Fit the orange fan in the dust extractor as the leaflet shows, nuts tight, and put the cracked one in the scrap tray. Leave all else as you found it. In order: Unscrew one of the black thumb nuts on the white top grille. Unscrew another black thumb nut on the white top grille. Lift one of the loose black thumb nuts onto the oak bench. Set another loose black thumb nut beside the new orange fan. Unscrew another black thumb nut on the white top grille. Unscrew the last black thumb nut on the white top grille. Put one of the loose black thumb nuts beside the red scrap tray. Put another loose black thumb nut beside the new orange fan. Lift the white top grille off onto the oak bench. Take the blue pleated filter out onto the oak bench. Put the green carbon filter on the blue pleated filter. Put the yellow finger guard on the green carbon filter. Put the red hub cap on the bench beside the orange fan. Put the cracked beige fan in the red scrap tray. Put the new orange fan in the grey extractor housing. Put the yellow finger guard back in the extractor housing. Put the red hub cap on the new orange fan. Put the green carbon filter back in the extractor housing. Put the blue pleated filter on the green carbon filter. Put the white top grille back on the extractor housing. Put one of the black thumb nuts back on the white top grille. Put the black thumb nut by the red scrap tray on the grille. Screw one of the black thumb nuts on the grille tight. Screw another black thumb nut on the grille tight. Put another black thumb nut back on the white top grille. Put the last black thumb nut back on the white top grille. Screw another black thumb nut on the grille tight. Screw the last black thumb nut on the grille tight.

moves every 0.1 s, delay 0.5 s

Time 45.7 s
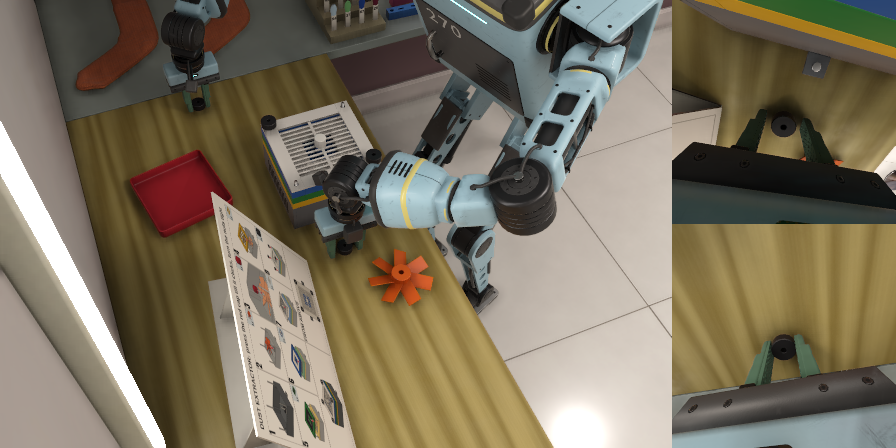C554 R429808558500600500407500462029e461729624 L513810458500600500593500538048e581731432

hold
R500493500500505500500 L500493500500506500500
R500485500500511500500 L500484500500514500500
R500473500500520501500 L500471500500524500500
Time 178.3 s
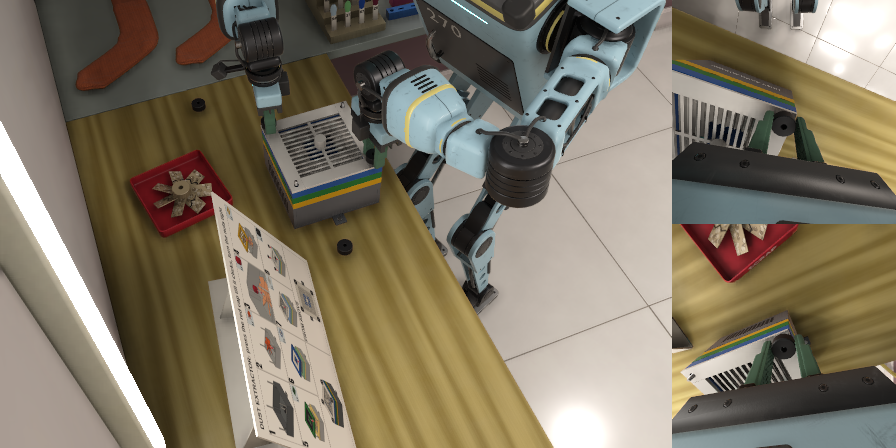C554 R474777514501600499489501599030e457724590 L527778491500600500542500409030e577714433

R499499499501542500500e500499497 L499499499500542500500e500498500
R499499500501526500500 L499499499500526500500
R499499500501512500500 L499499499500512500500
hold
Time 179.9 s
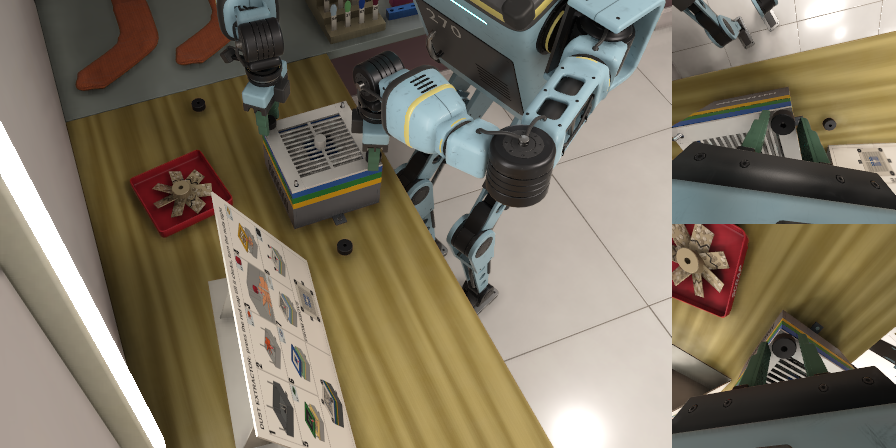C554 R474777514500600500527500596040e457724589 L526778490500600500503500400040e577714433

R500500501500455500500 L500500500501455500500
R500500500500472500500 L500500500500472500500
R500500500
hold
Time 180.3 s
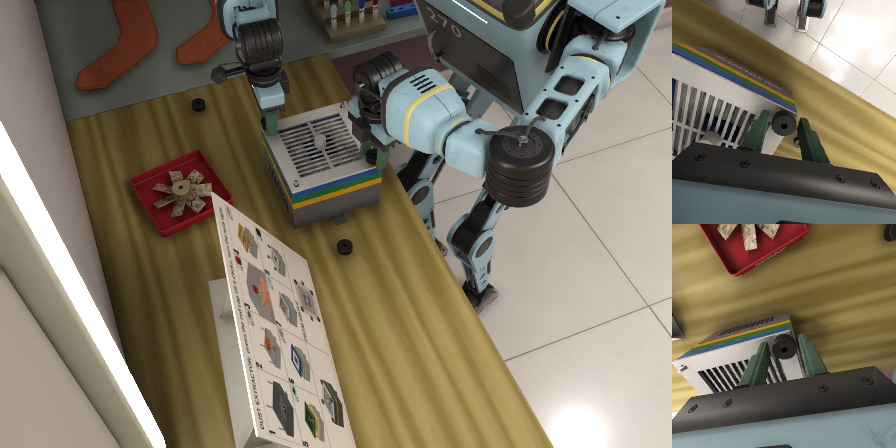C554 R474777514500600500459500591040e457724589 L526778490500600500566500425040e577714433

hold
hold
hold
R500501500
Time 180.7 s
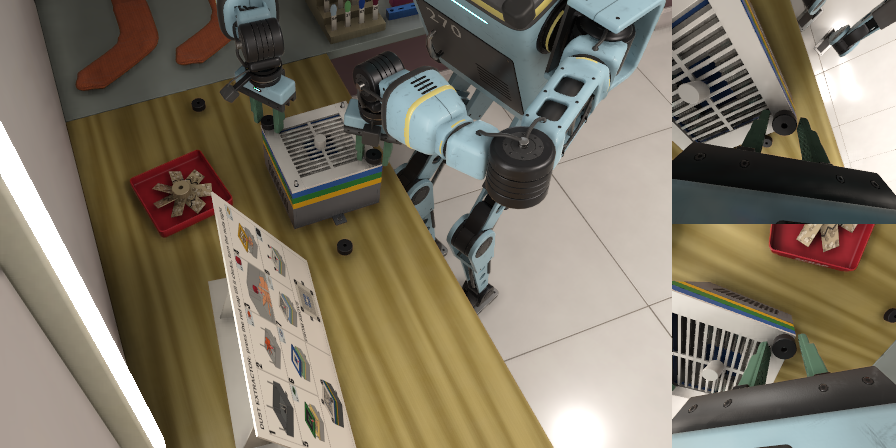C554 R474777514500600500415500553040e457723589 L526778490500600500597500475040e577715433

hold
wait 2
R500500500500501500460 L500500500501501500460
R500500500500506500500 L500500500500506500500
R500500500500520500500e500497500 L500500500500520500500e500496500
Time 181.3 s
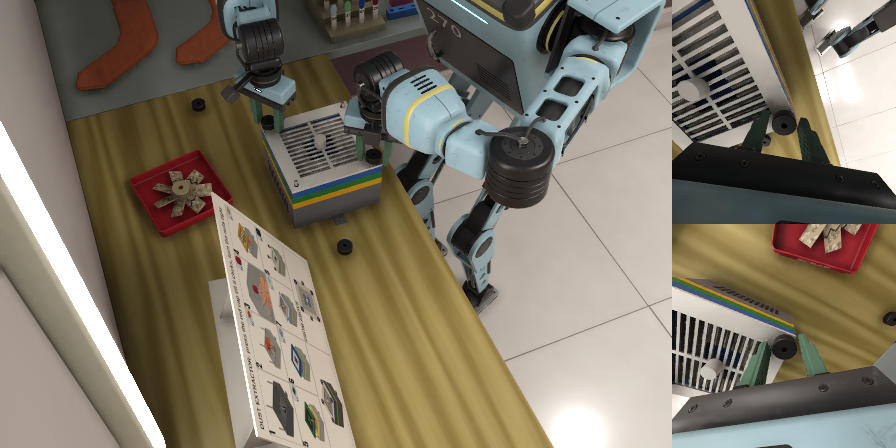C554 R474777514500600500415500553040e457723589 L526778490500600500597500476040e577715433

R500500500500535500500 L500500500500535500500
R500500500500542500500 L500500500500542500500
R501500500500543500500 L500500500500544500500
R501500500500542500500e500500500 L500500500500542501500e500497500
R501500500500538500500 L500500500500538501500
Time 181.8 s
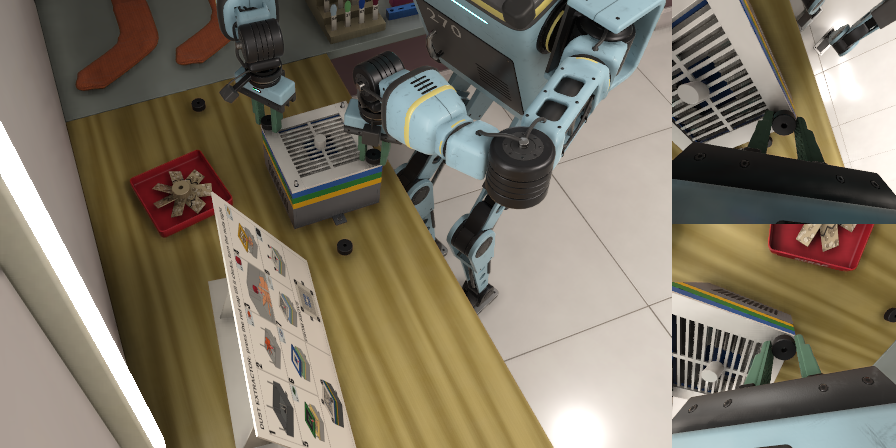C554 R474777514500600500423500563030e457723589 L526778490500600500593500463030e577715433

R501500500500530500500 L500500500500530501500
R501500499500522500500 L500500500500522501500
R501499499500512500500 L500500499500512501500
hold
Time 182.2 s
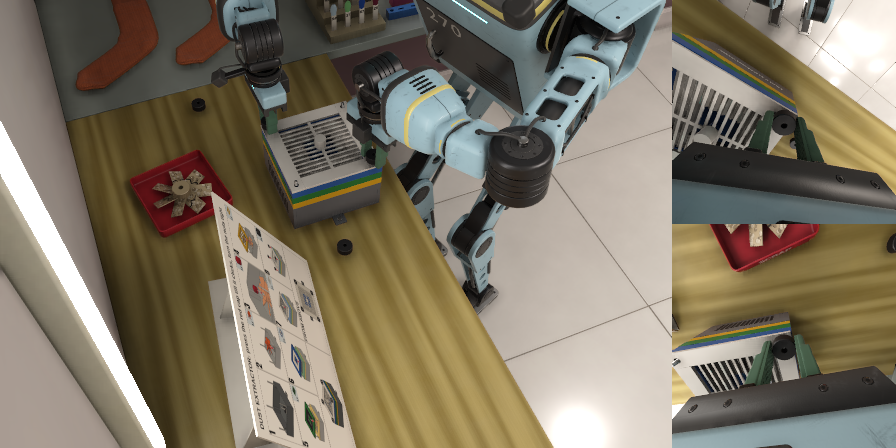C554 R474777514500600500467500594030e457724589 L526778490500600500560500420030e577715433

hold
R501499499500515500500 L500500499500515501500
R501499499499531501500e500499500 L500500499500531501500
R501499499499538501500 L500500499500538501500
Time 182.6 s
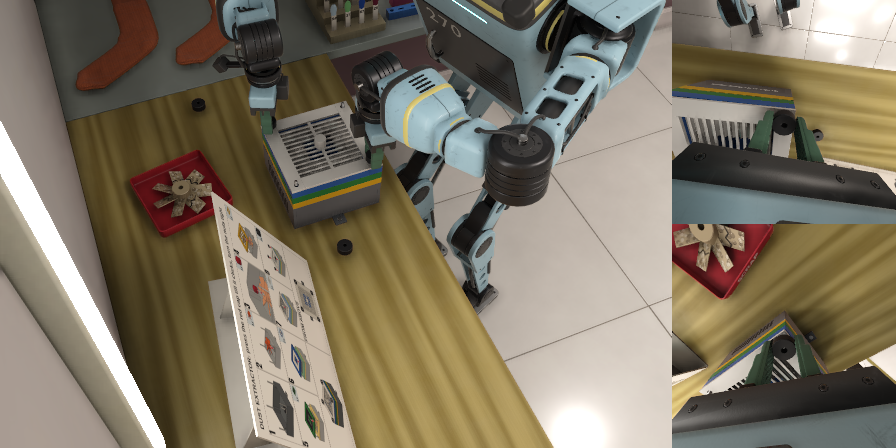C554 R474777514500600500507500600030e457724589 L526778490501600500524500403030e577714433

R501499499500539501500 L500500499500538501500
R501499499500539501500 L500500499500538501500e501497499
R501499499500537501500e500500499 L500499499500537502500
R500499499500530501500 L500499499500531502500
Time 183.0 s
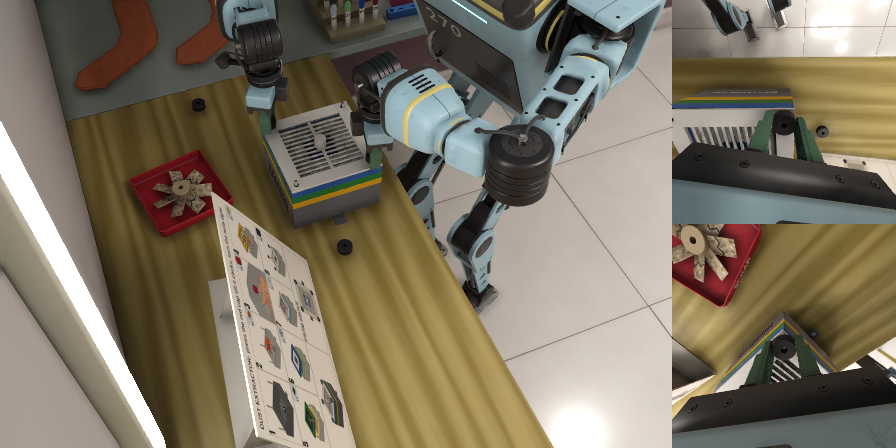C554 R474777515500600500530500595030e457725589 L526778490501600500501500400030e576714433

R500499499500522501500 L500499499500522502500
R500499499500513501500 L500499499500512502500
L500499499500505501500
hold
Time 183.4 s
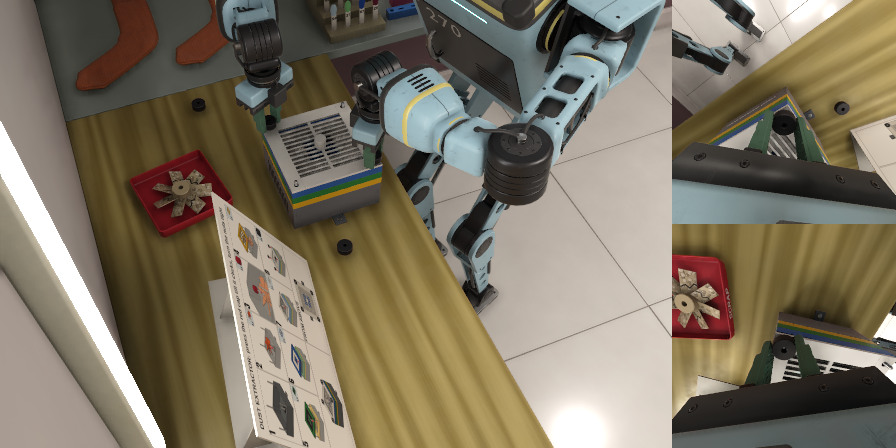C554 R474777515501600500572499569030e457725589 L526778491501600500454500411030e576714434

hold
R500499499499492500510 L500499499500493501510
R500499499499482500500 L500499499500482501500
R500500500500466500500e499495501 L500500499500464501500
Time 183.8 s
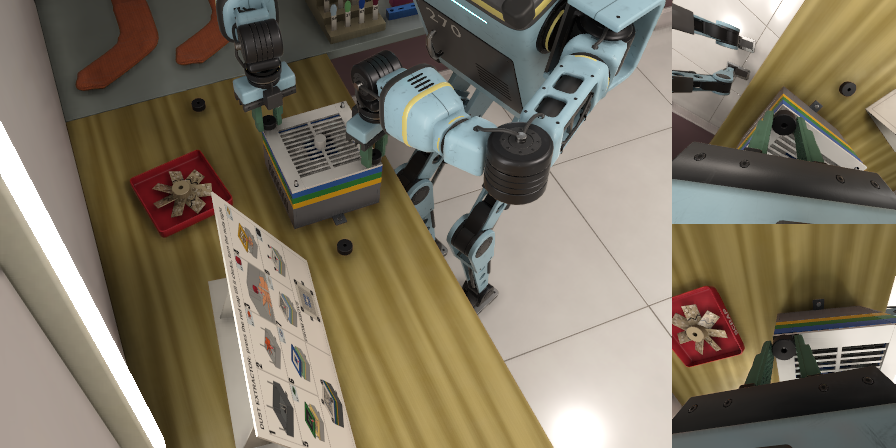C554 R474777515500600501588499548030e457726589 L526778491501600500432501426030e576713434

R500501500500452500500 L500501500500449500500
R500500500500445500500 L500500500500441500500e501499499
R500500500500443500500 L500500500500444500500
R500500500500443500500 L500500500500465500500
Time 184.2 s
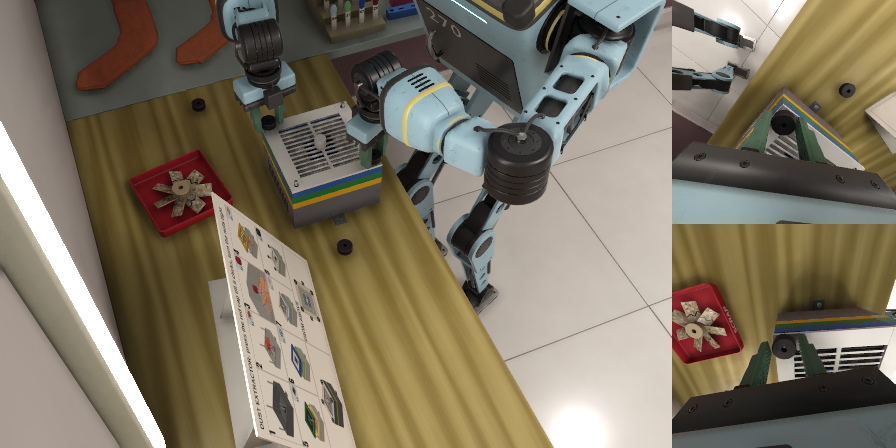C554 R474777514501600500584500554040e457726589 L526778490501600500437500422040e576714434

R500500500500443500500e500497500 L500500500500486500500
R500500500500443500500
R500499500501443500500
R500501500501444500500
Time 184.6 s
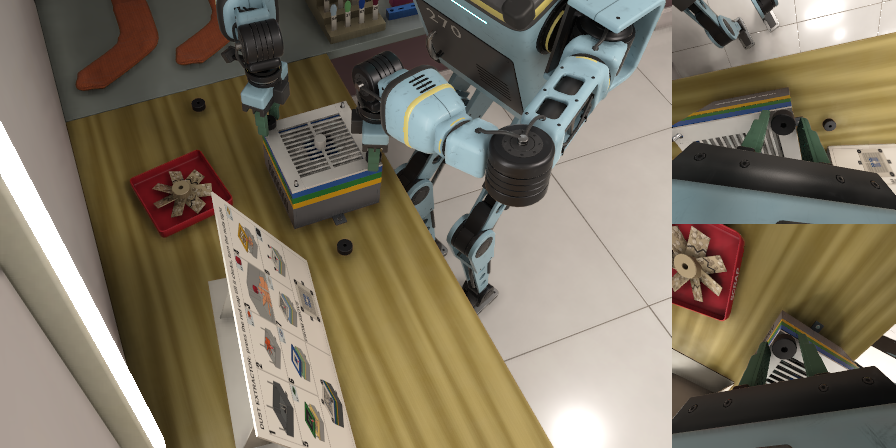C554 R474777514500600500519500598040e457724589 L526778490500600500516500401040e577714433

R500500500500444500500e500497499
R500500500500443500500
R500499500500447500500
R500500500500467500500
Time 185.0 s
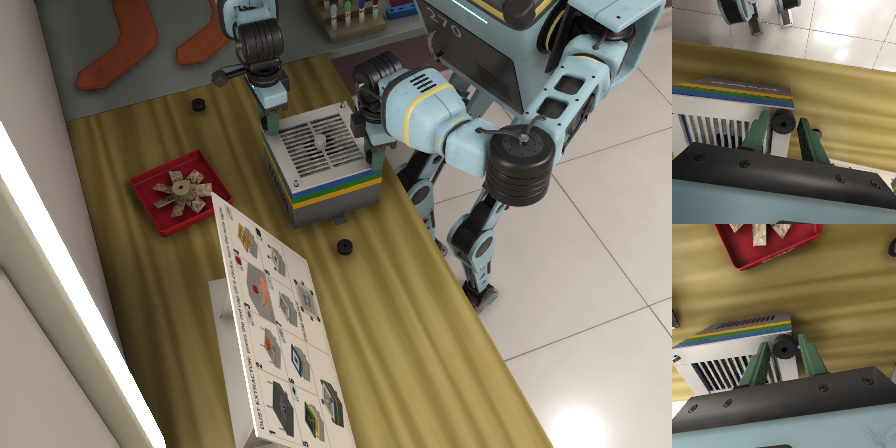C554 R474777514500600500439500579040e457724589 L526778490500600500528500404040e577714433

R500500500501488500500
R500500500501498500500
hold
R500500500500500500460
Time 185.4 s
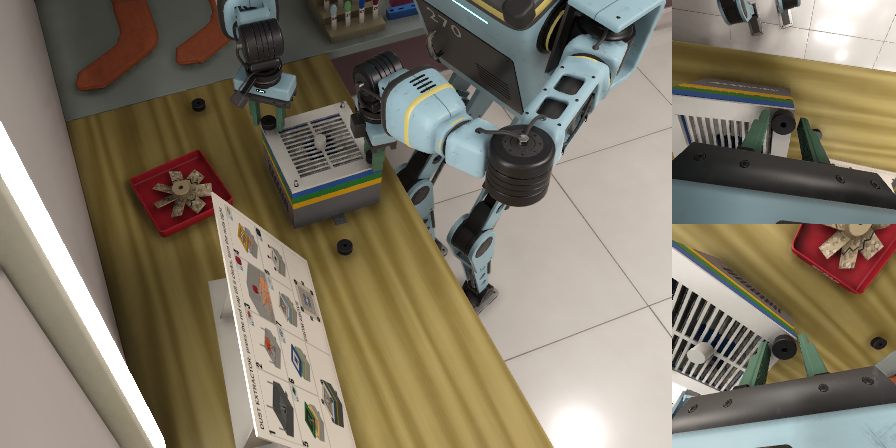C554 R474777514500600500401500511040e457723589 L526778490500600500528500404040e577714433

R500500500500502500500
R500500500500507500500e499496502
R500500500499527500500
R500500500499548500500
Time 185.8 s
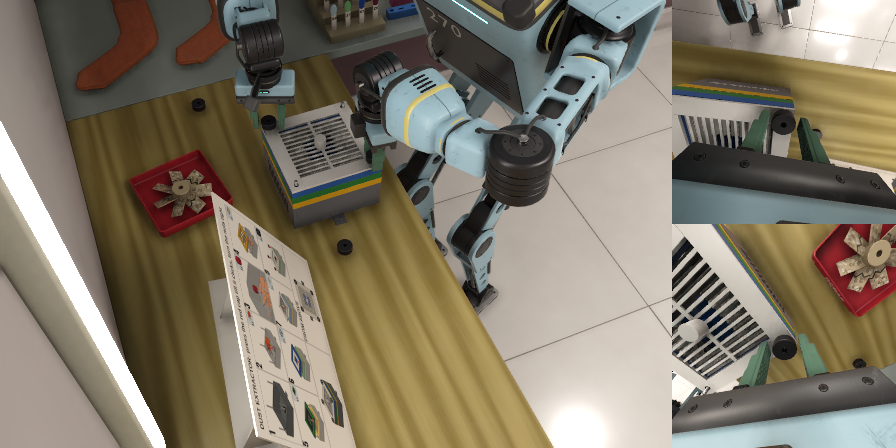C554 R474777514500600500400500499040e457723589 L526778490500600500528500404040e577714433

R500500500499558500500
R501500500499561500500e500501501
R501500500499562501500
R501500500499562501500 L501500500500501500460
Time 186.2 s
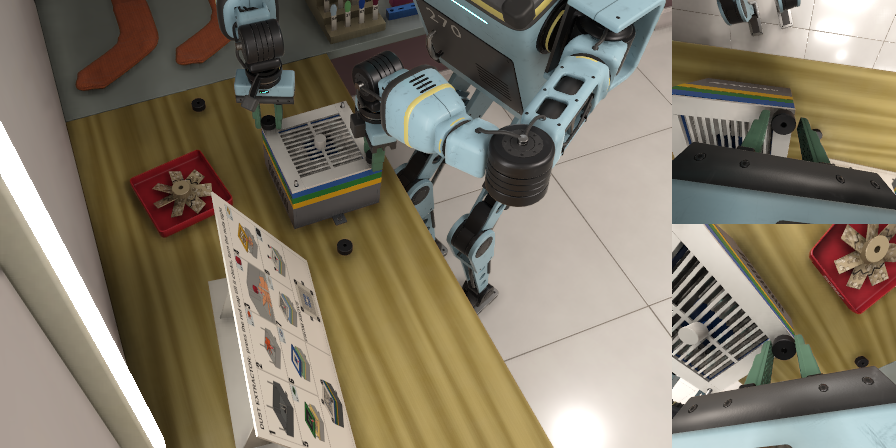C554 R474777514500600500401500516030e457722589 L526778490500600500528500404040e577714433

R501500500499563501500e500502501 L501500500500502500500
R501500500499563500500 L501500500500506500500
R501500500500557500500 L501500500500525500500
R500500499500548500500 L501500500500543500500e500498500
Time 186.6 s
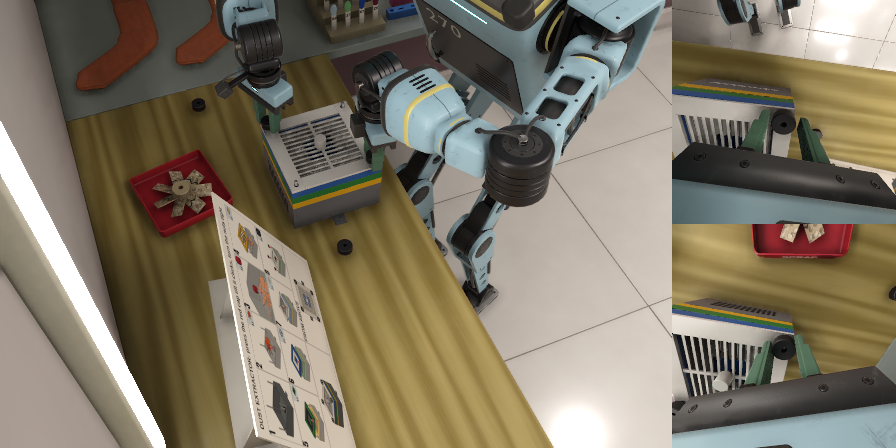C554 R473777514500600500445500584030e457723589 L526778490500600500527500404040e577714433

R500500499500536501500 L501500499500540500500
R500500500500527501500 L501500499500528500500
R500500500500517500500 L501500499500516500500
R499500500
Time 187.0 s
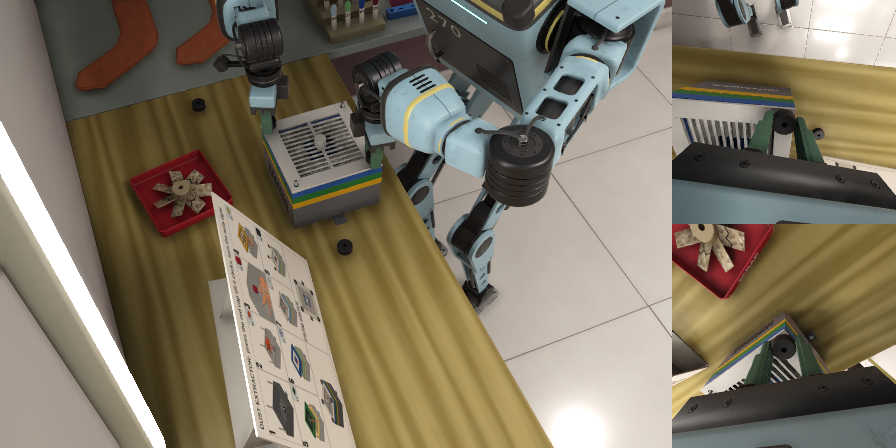C554 R474777514500600500515500599031e457724589 L526778490500600500520500402030e577714433

hold
hold
R499500500500523500500e500497500 L501500499500521501500
R499500500500540500500 L501500499500538501500
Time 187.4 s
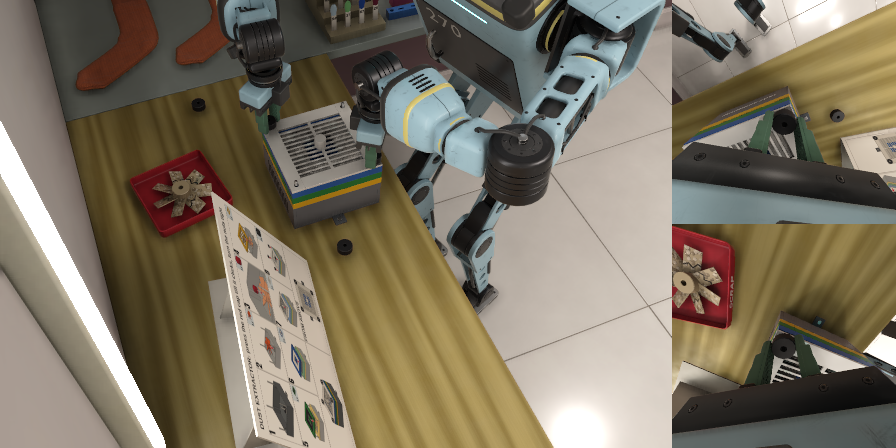C554 R474777514500600500555500584030e457725589 L526778491500600500473500404030e576714433

R500500500500540500500 L501500499500537501500
R500500500500529500500 L501500499500527501500
R500500499500517500500 L501500498500517500500
hold
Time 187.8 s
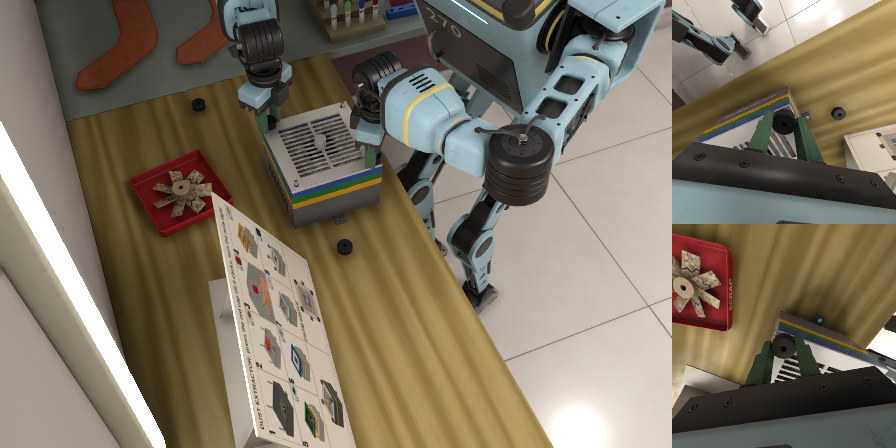C554 R474777514500600500563500577031e457725589 L526778491500600500463500407030e576714433

hold
L501500498499505500500
hold
R500500500500504500518 L501500498499504500518
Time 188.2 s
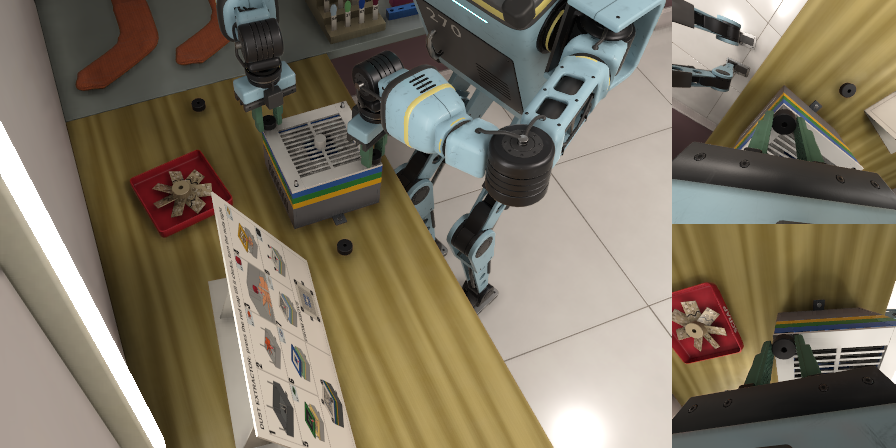C554 R474777514500600500587500548030e457726589 L526778491500600501433500426030e577714433

hold
hold
hold
R500496500500497500500 L500496501500497500500
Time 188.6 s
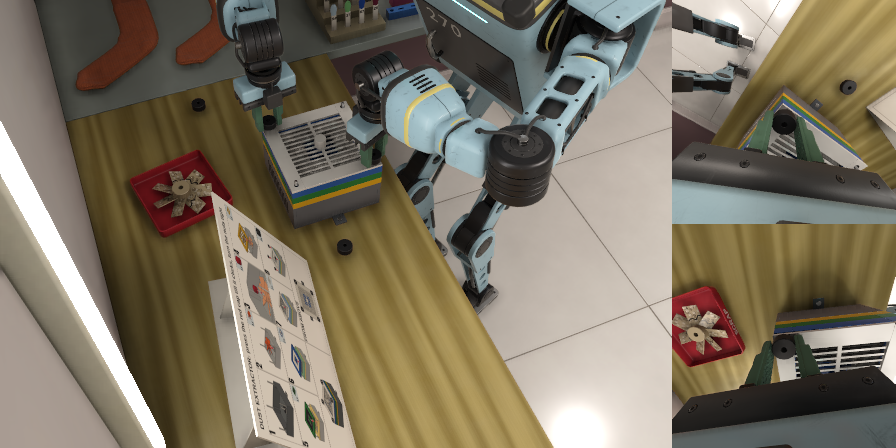C554 R474777514500600500588500547030e457726589 L526778491500600501432500427030e577714433

R500489500500490500500 L500490500500490500500e500491500
R500479500500479500500 L499480499500479500500e501486500
R499471501500468500500 L499471499500467500500e502482500
R494471504500460500500 L498471495500458500500e505481499
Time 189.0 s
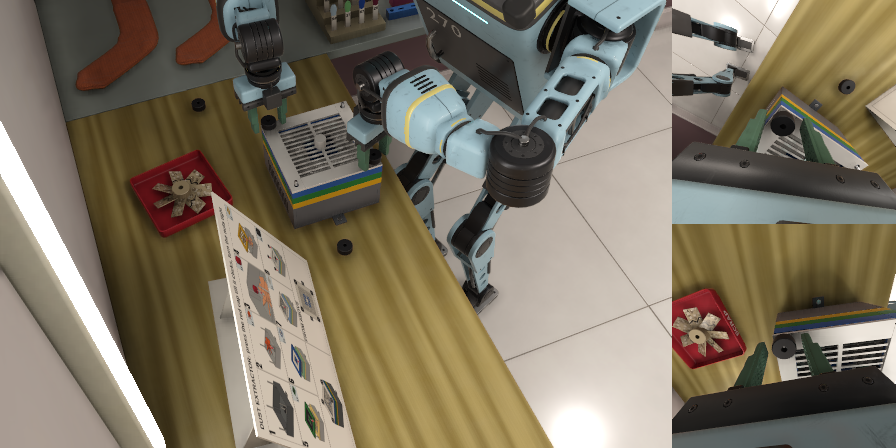C554 R474777514500600500590500545048e457726589 L527778490500600500430500429048e577714433

R489483511501456500500 L496482488500454499500
R482498517501454500500 L491496480500452500500
R475514523501453500500 L489513473501451500500
R472522526500452500500e499506532 L487522469501452500500e508509494
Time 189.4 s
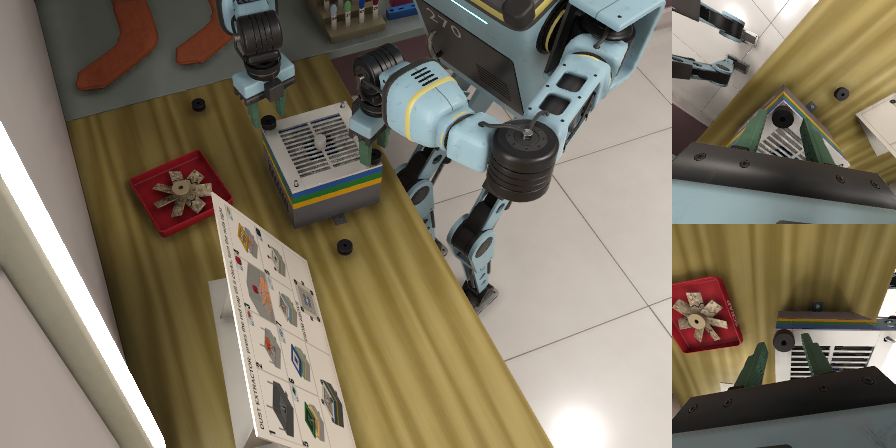C554 R473769515500600500573500569048e457722589 L526770490500600500454500411048e577709433

R471525528500453499500e501507533 L486525467500453499500
R471525528500453499500e502507530 L487526467500454499500
R471526527500453500500e503506528 L487527469500454500500
R471527528501453500500e504506525 L488529470500454500500
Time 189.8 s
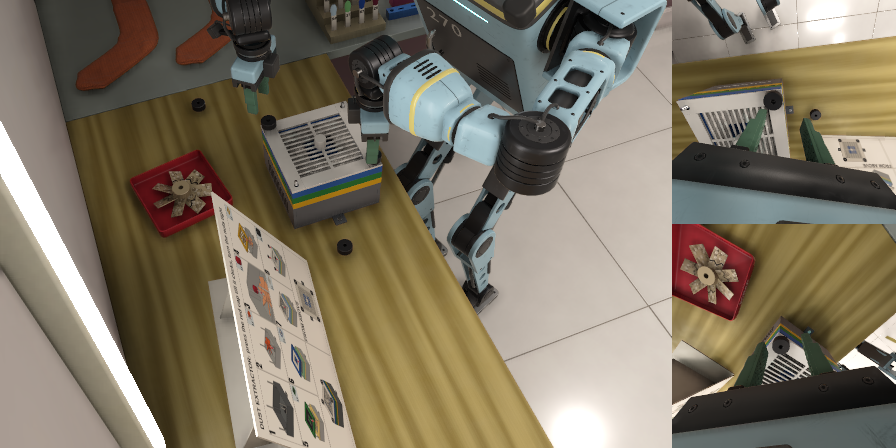C554 R468766520500600500523500597048e457720594 L524766484500600500513500401048e579706432

R470525527500454500500e505505524 L489529475499454500500
R471526528500454500500e505505522 L491532479499455500500
R471527528500453500500e505506520 L494534486500457500500
R471525527500453500500e504504516 L496532490500460500500
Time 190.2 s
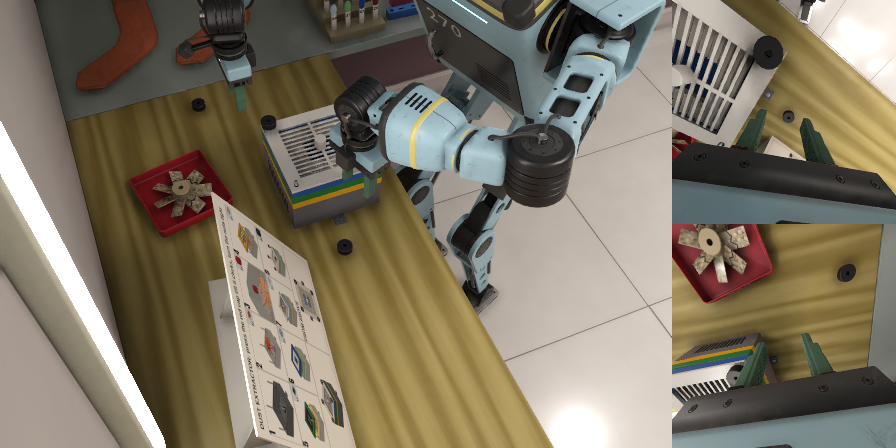C554 R454778533500600500448500585048e457724610 L518779468501600501580500439048e583712430

R473525526500455500500 L498528495500467500500
R474523525500458500500 L499521498500477500500
R479518520500466500500 L499511500500487500500
R486513514500476500500 L500505500
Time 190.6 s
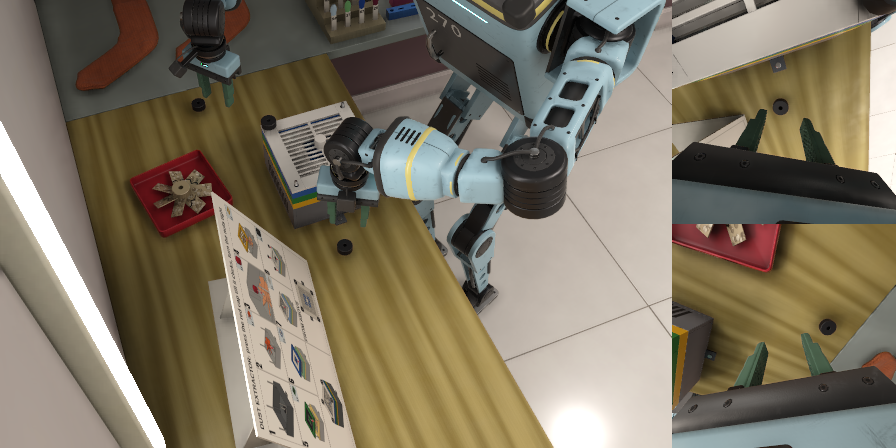C554 R443788544500600500409500541048e459725618 L514791460500600500600500494048e582717430

R492507507500486501500 L500501501500499501500
hold
L501500500500500500500
R501500500500500500500
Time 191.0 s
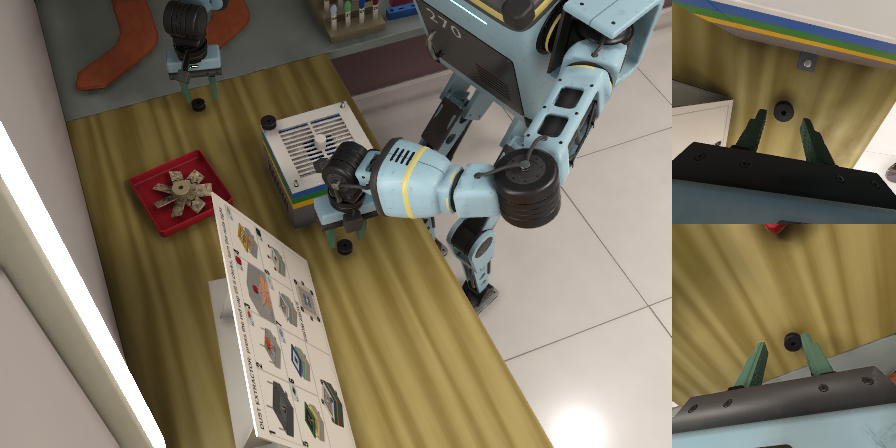C554 R430799556501600500403501475048e461728624 L513801458500600500593500537048e581725431

L500500500
R500500500
hold
hold
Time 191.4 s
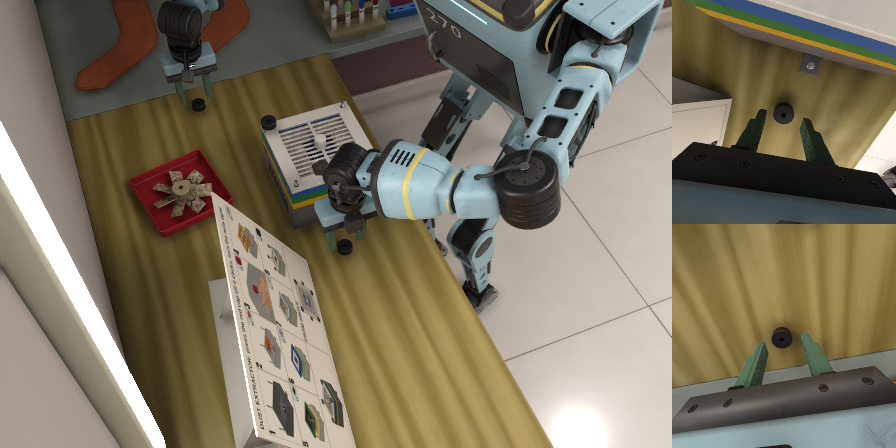C554 R428801558500600500407500463048e461728625 L513802458500600500592500538048e582725431

R500501500 L500501500
R501506500 L499506500
R501513501 L499512500
R501516501 L499515501
R501514500 L499514501
R501509500 L500510500
R500505500 L500505500
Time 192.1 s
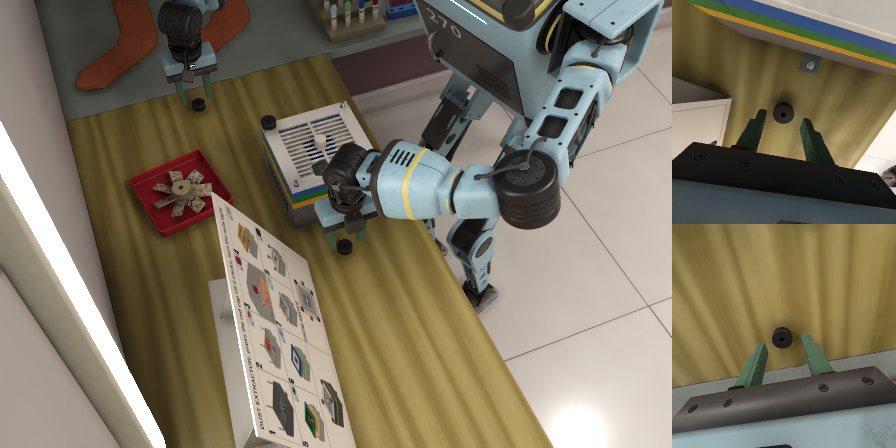C554 R428801558500600500407500463048e461729625 L513802458500600500592500538048e582726431

hold
hold
R500500500500500500460 L500500500500500500460
R500500501500500500460 L500500500500500500460
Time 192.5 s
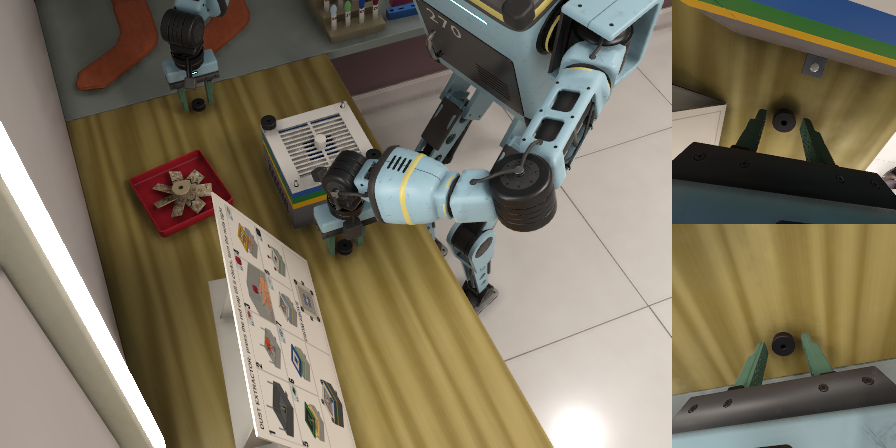C554 R429807558500600500407500463048e461731624 L513808458500600500592500538048e581729432

R500500501500500500460 L500500499500500500461
R500500500500500500468
hold
hold
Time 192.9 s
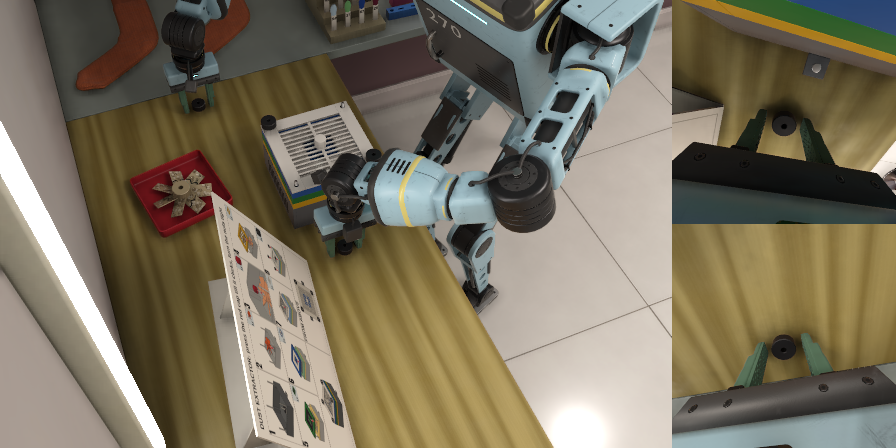C554 R429808558500600500407500463048e461731624 L513809458500600500592500538046e581729432

R500492500500494500500 L500495500500491500500
R501484500500486500500 L500488500500480500500
R503473499500476500500e499487504 L500479501500467500500e502489498
R508465497500467499500e499484505 L499474501500457499500e501486498
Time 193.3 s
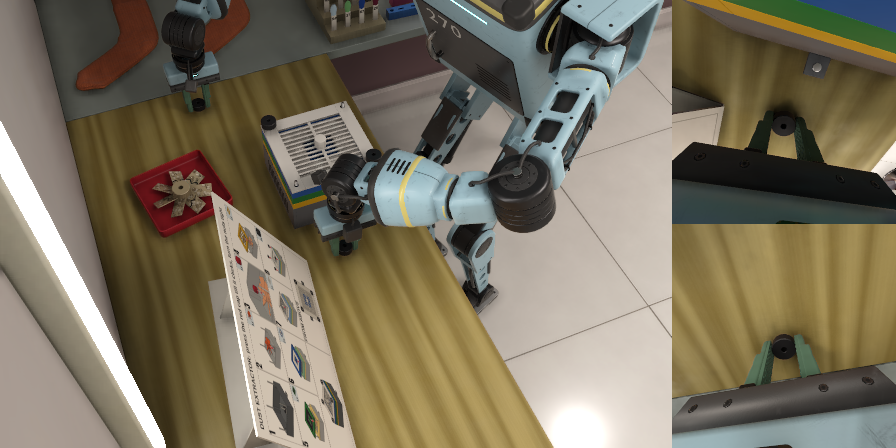C554 R429808558500600500407500463029e461731624 L513809458500600500592500538030e581729432

R518462493500459499500 L496472502500452499500e499487499
R529466491501453500500 L495474504501449499500e498489500
R538472487500452500500 L492473506501448500500e495489502
R545478485500454499500 L491474507500449500500e493489503
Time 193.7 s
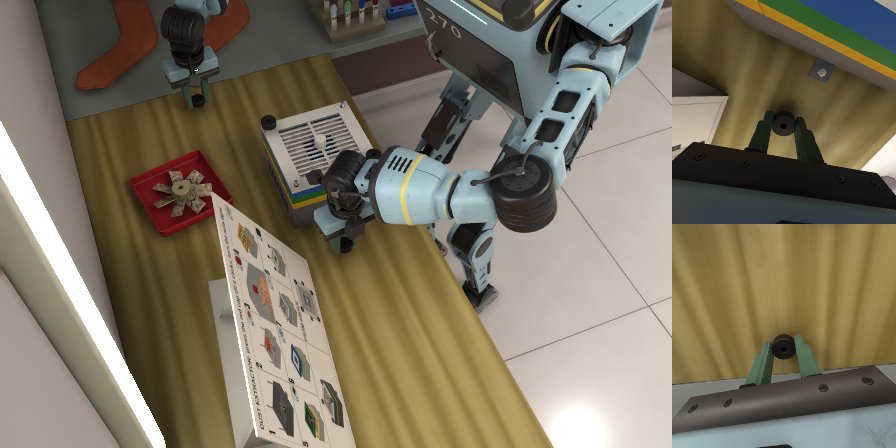C554 R430802558500600500417500445029e461728626 L513804458500600500578500562030e581727431

R548483484500455499500 L489476508500449499500e490490505
R549484484500456500500 L487477509500448499500e488490507
R548484483500456500500 L484477511500448500500e486490509
R549485483500456499500 L482479512500449500500e484490511
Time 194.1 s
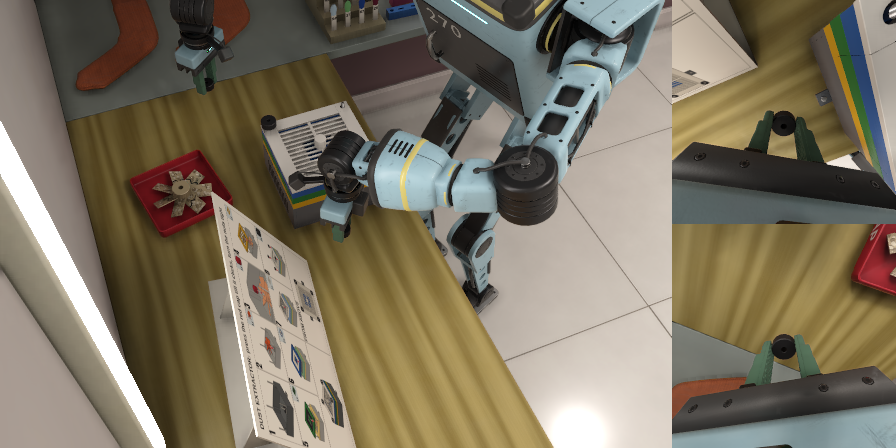C554 R441787554500600500468500405029e461723627 L511792459500600500516500599030e580722431

R549485484501456499500 L482480513500449500500e483490512
R549484484500457499500 L481479513500448500500e483490513
R549484483500457499500 L481480513500448500500e483490514
R549485483500456499500 L481480513501449500500e483489515
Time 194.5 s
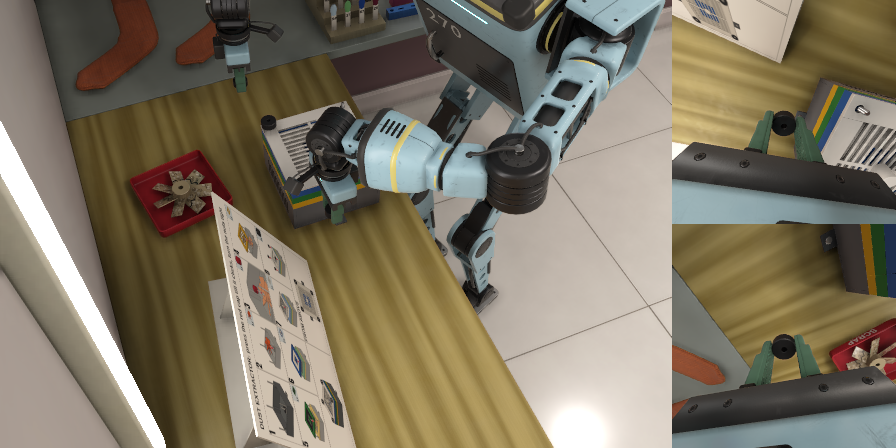C554 R462780547499600500533500406029e460721624 L505782463500600500443500582030e575718434

R548485484500456500500 L483481513501451500500e484489515
R548485484500457500500 L484481512500453500500e485489515
R544486485500461499500 L487486509500463500500e488492512
R538488487500466499500 L491491506500475500500
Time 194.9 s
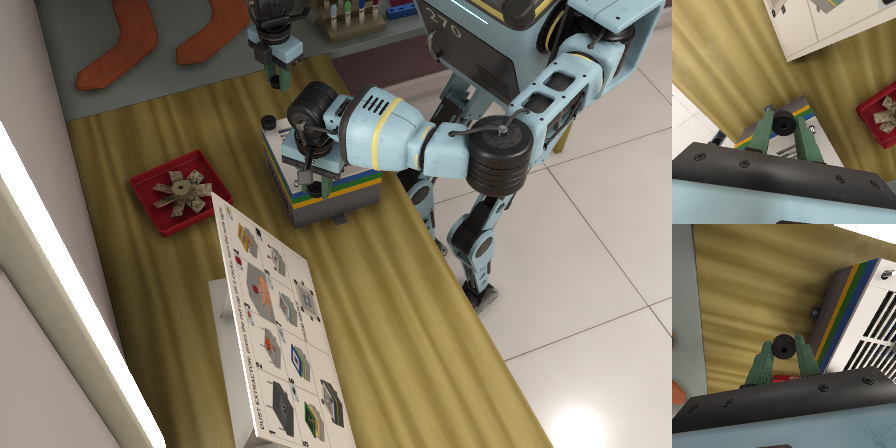C554 R483773540500600500584500445029e457719612 L497773469500600500402500520030e567713440

R527491491500475499500 L496495503500487500500
R518494494500484500500
R509497497500493500500
R503499499500498500500
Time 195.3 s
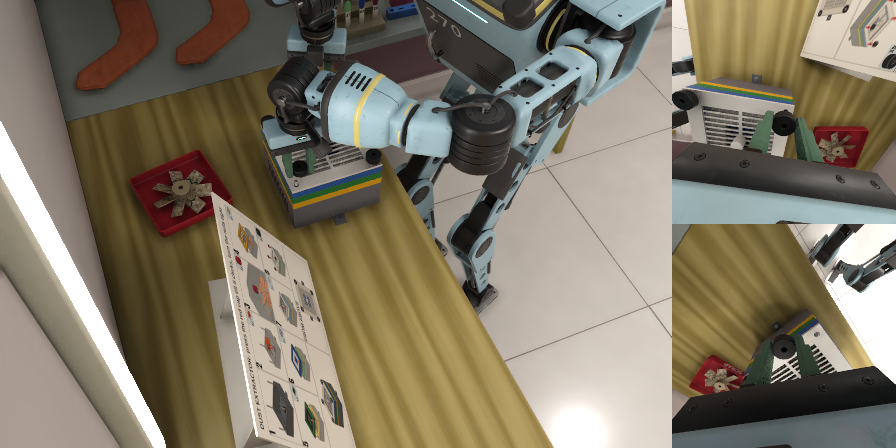C554 R503767533500600500600500505029e456716594 L490766474500600500410500456030e561709446

hold
hold
hold
R499507500500497500500 L500507500500497500500
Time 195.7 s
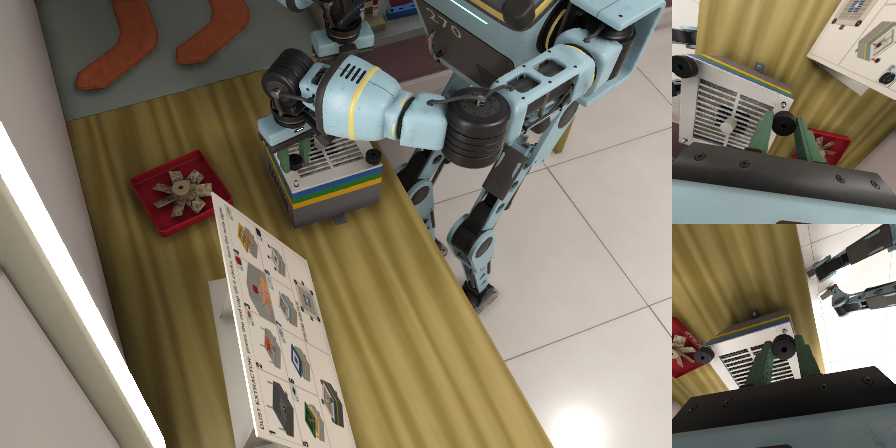C554 R511764530500600500595500532029e457715585 L489764475500600500416500446030e561708447

R499514499500493500500 L500514500500493500500
R500519499500489500500 L500520500500491500500
R500519499500489500500 L501520500500490500500
R500517500500492500500 L501517500500493500500
R499511500500496500500 L500510500500497500500
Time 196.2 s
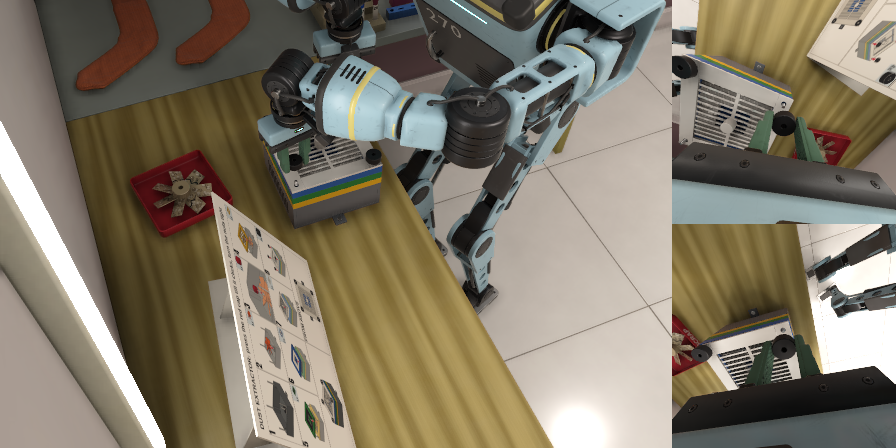C554 R511765530500600500594500534029e457715584 L489765475500600500417500445030e561709447

R500508500 L500508500500499500500
R500508500 L500508501
R500508500 L500508500
R500507500 L500507500
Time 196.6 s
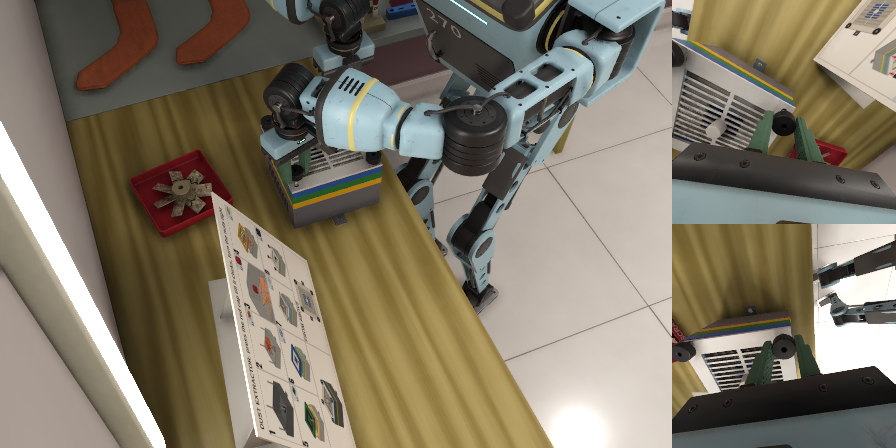C554 R511773529500600500589500547029e458720584 L489773475500600500424500435030e560713447

R500504501 L500504499
hold
hold
R500504501500505500500 L500504499500505500500
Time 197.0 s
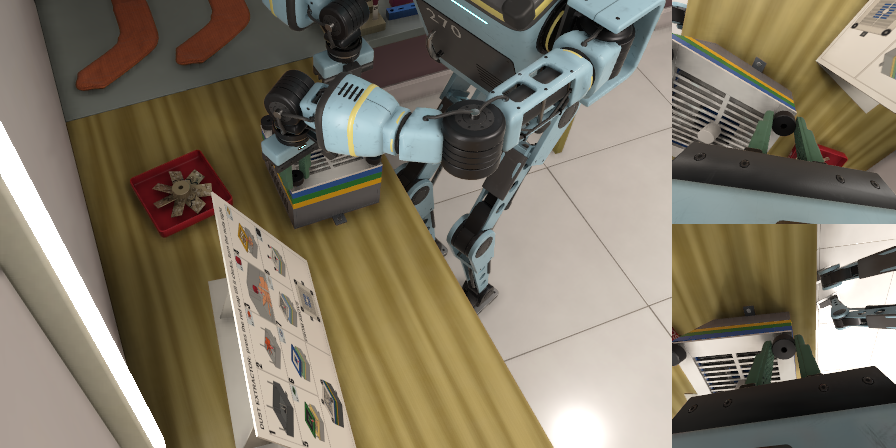C554 R511776529500600500588500548029e458722584 L489776475500600500425500434030e560715447

R500504501500514500500 L500504499500514500500
R500504501500533500500 L500504499500533501500e501500499
R500504501500550500500 L500504499500550501500e501499499
R500504501500559500500 L499504499500558501500e501501499
R500504501500561500500e500504500 L499504499500561501500e501504499
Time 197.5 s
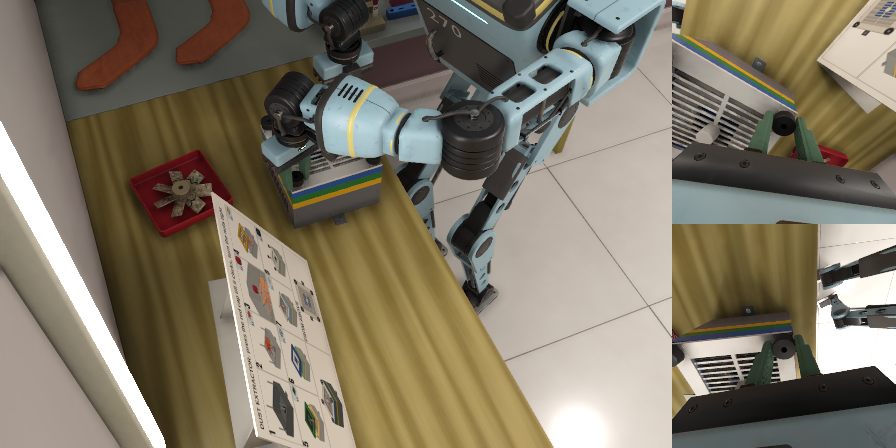C554 R511776529500600500588500548029e458723584 L489777475500600500425500434030e560715447

R500504501500561500500e500503500 L499504499500561501500e501504500
R500504501500561500500 L499504499500561501500e501503499
R500504501500561500500 L499504499500561501500e501503499
R500504501500561500500 L499504499500561502500e502503498
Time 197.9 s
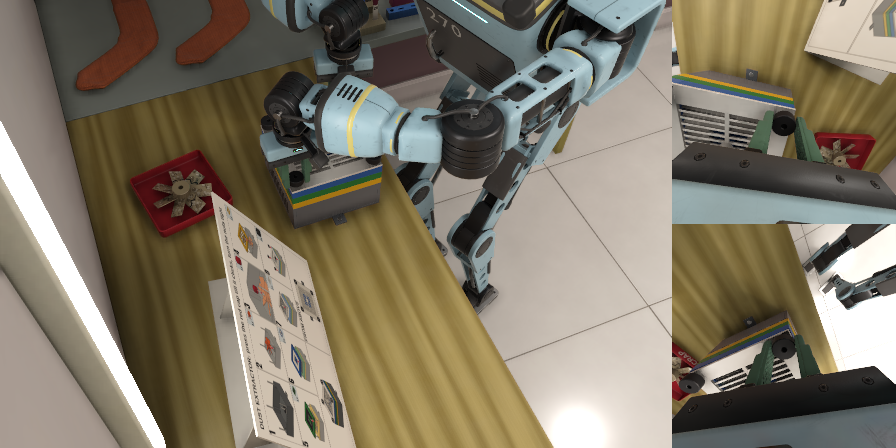C554 R511776529500600500600500506029e458724585 L489777475500600500404500473030e560715447

R500504501500561500500 L499504500501561502500e502503498
R500504501500561500500 L499504500501561501500e502503498
R500504501500561500500 L499504500501561501500e502503498
R500504501500561500500 L499504500501561501500e502504498
